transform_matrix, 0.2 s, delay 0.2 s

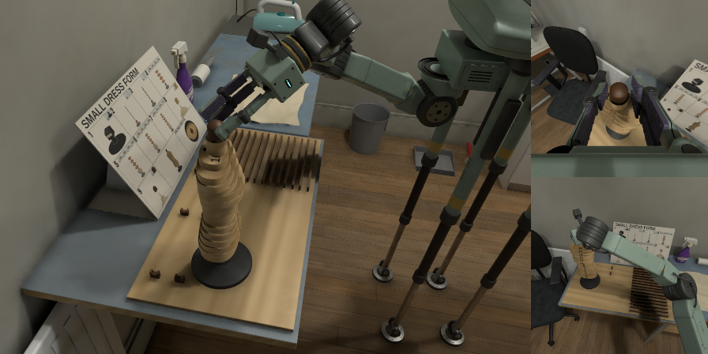R 748 500 387, 70 46 -56, 55 -84 0, 38. Base. Camera 643 1059 756, 3 -76 -65, -100 -8 4
matrix: 0.464 0.549 0.695 0.748 0.306 -0.836 0.455 0.500 0.831 0.001 -0.556 0.387; gripper: 0.038
base: 0.000 0.000 0.000

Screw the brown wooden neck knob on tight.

matrix: 0.191 0.943 0.272 0.752 0.520 -0.332 0.787 0.496 0.833 -0.009 -0.554 0.389
